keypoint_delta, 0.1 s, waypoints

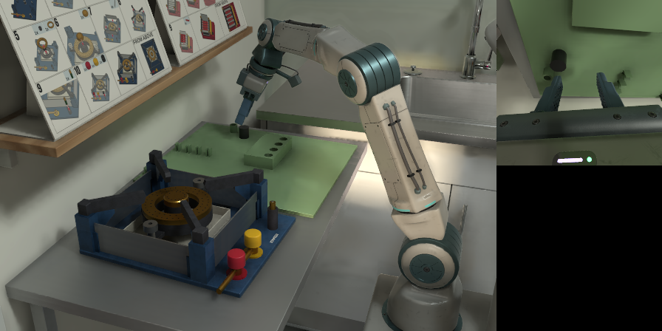R -20 541 1413, -36 93 8, -22 0 -98, 48. Base. Camera 623, 0 43 90, 100 1 0

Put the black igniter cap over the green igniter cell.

R495515536503504493511504491 B499500500
